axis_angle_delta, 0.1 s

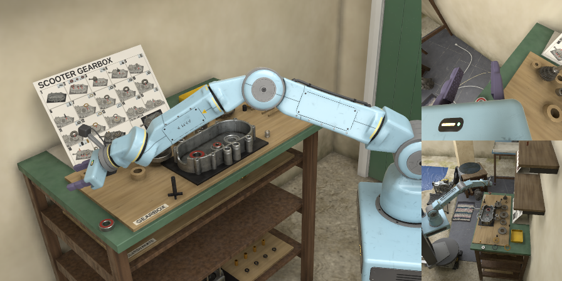R 897 133 164, 92 3 -38, 12 -96 23, 55. Camera 289 1115 847, 21 -84 -50, -98 -20 -8

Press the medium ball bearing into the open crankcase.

position: -0.3 2.8 -0.9; rotation: -0.02 0.12 0.99 8.6
